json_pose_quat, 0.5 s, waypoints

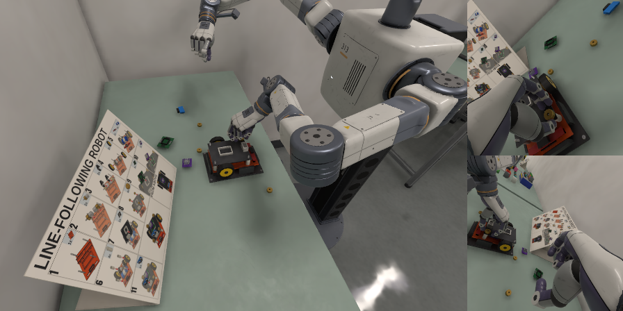R 516 -283 257, 13 32 -94, 35 87 34, 27, tips 17 18 106, 16 76 107, 6 44 74, -10 40 66, -22 39 59. L 440 -42 86, 0 -1 -100, -100 9 0, 25, tips 15 -27 124, 24 -67 126, 7 -67 125, -10 -41 66, -21 -39 60. Base. Camera 646 549 657, -20 -65 -73, -97 25 4
{"right": {"position": [0.516, -0.283, 0.257], "rotation": [0.032, 0.186, 0.967, 0.171], "gripper": 0.027, "thumb": [0.017, 0.018, 0.106], "index": [0.016, 0.076, 0.107], "middle": [0.006, 0.044, 0.074], "ring": [-0.010, 0.040, 0.066], "little": [-0.022, 0.039, 0.059]}, "left": {"position": [0.440, -0.042, 0.086], "rotation": [0.004, 0.673, -0.740, 0.003], "gripper": 0.025, "thumb": [0.015, -0.027, 0.124], "index": [0.024, -0.067, 0.126], "middle": [0.007, -0.067, 0.125], "ring": [-0.010, -0.041, 0.066], "little": [-0.021, -0.039, 0.060]}, "base": [0.000, 0.000, 0.000]}

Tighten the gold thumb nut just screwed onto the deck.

{"right": {"ring": [-0.010, 0.040, 0.065], "little": [-0.021, 0.039, 0.059]}, "left": {"position": [0.439, -0.042, 0.086], "rotation": [0.000, 0.768, -0.641, 0.002], "little": [-0.022, -0.039, 0.060]}}
